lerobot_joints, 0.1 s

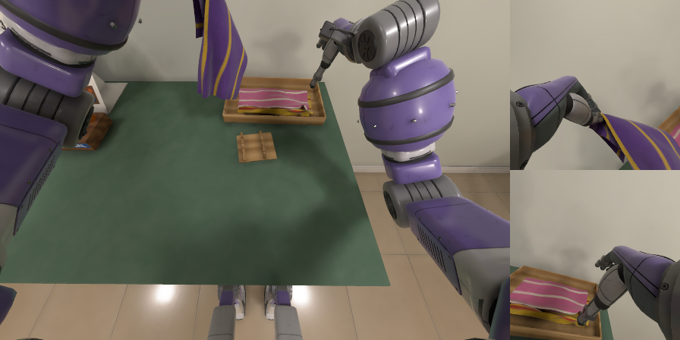R joints 67 24 -19 114 15 -85 45, 620 -164 208, 40 21 -89, 90 -25 35, 96, tips 15 -12 123, 21 104 125, 4 107 126, -12 107 122. L joints 101 24 -41 112 19 -95 30, 615 88 384, 59 14 -80, -80 23 -55, 0, tips 17 -40 125, 18 -53 126, 5 -48 126, -13 -47 122. Torso joints 408. Base. Head 0 60. Camera 161 0 451, 50 0 -87, 0 -100 0
{"right_j1.pos": 66.6, "right_j2.pos": 24.0, "right_j3.pos": -18.9, "right_j4.pos": 114.3, "right_j5.pos": 14.8, "right_j6.pos": -85.2, "right_j7.pos": 44.7, "right_grip.pos": 100, "right_thumb_x.pos": 14.8, "right_thumb_y.pos": -12.0, "right_thumb_z.pos": 122.9, "right_index_x.pos": 21.1, "right_index_y.pos": 104.1, "right_index_z.pos": 124.8, "right_middle_x.pos": 4.0, "right_middle_y.pos": 106.6, "right_middle_z.pos": 125.7, "right_ring_x.pos": -12.5, "right_ring_y.pos": 106.6, "right_ring_z.pos": 122.0, "left_j1.pos": 101.2, "left_j2.pos": 23.7, "left_j3.pos": -41.4, "left_j4.pos": 111.8, "left_j5.pos": 19.4, "left_j6.pos": -94.9, "left_j7.pos": 30.4, "left_grip.pos": 0, "left_thumb_x.pos": 16.6, "left_thumb_y.pos": -39.5, "left_thumb_z.pos": 125.4, "left_index_x.pos": 18.5, "left_index_y.pos": -53.1, "left_index_z.pos": 126.0, "left_middle_x.pos": 4.9, "left_middle_y.pos": -48.3, "left_middle_z.pos": 126.2, "left_ring_x.pos": -12.5, "left_ring_y.pos": -46.6, "left_ring_z.pos": 121.7, "t1.pos": 407.7, "forward.pos": 0.0, "left.pos": 0.0, "turn_left.pos": 0.0, "pan.pos": 0.0, "tilt.pos": 60.0}

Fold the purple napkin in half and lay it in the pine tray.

{"right_j1.pos": 65.5, "right_j2.pos": 22.2, "right_j3.pos": -17.4, "right_j4.pos": 116.9, "right_j5.pos": 13.5, "right_j6.pos": -86.5, "right_j7.pos": 48.6, "right_grip.pos": 100, "right_thumb_x.pos": 14.8, "right_thumb_y.pos": -12.4, "right_thumb_z.pos": 123.4, "right_index_x.pos": 21.1, "right_index_y.pos": 106.1, "right_index_z.pos": 124.4, "right_middle_x.pos": 4.1, "right_middle_y.pos": 106.8, "right_middle_z.pos": 125.6, "right_ring_x.pos": -12.4, "right_ring_y.pos": 106.4, "right_ring_z.pos": 122.0, "left_j1.pos": 104.0, "left_j2.pos": 22.6, "left_j3.pos": -43.3, "left_j4.pos": 108.6, "left_j5.pos": 19.8, "left_j6.pos": -93.8, "left_j7.pos": 26.4, "left_grip.pos": 0, "left_thumb_x.pos": 19.0, "left_thumb_y.pos": -71.8, "left_thumb_z.pos": 109.8, "left_index_x.pos": 19.7, "left_index_y.pos": -33.7, "left_index_z.pos": 117.3, "left_middle_x.pos": 4.9, "left_middle_y.pos": -37.8, "left_middle_z.pos": 120.0, "left_ring_x.pos": -12.5, "left_ring_y.pos": -47.3, "left_ring_z.pos": 121.7, "t1.pos": 407.7, "forward.pos": -0.1, "left.pos": 0.1, "turn_left.pos": 0.0, "pan.pos": 0.0, "tilt.pos": 60.0}
